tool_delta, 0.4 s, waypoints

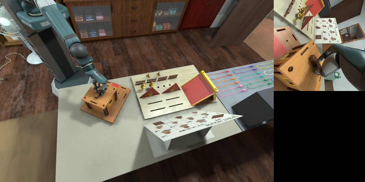R -163 612 382, -11 91 -40, 93 -5 -36, 12, tips 15 27 124, 15 63 126, 6 45 63. Base. Camera 1588, 7 84 54, 100 -8 0

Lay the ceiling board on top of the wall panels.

R498500496501501501515t501488500i500508499m500499510 B500500500
